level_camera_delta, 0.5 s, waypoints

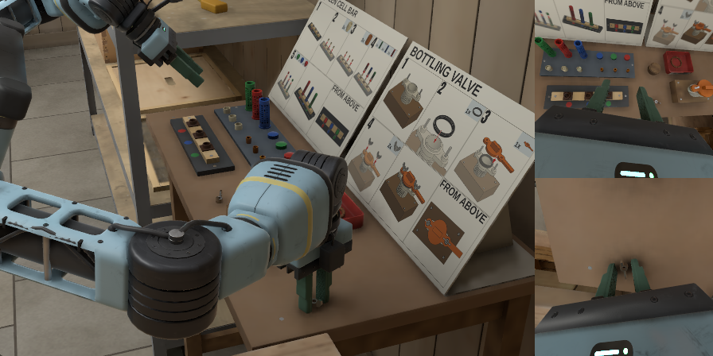R 60 678 858, 0 100 -1, 75 1 66, 26. L -148 490 1325, 68 73 8, 12 0 -99, 48. Base. Camera 691, -1 48 88, 100 2 0

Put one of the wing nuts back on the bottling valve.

R500500500500500500474 L500500500500500500499 B500500500
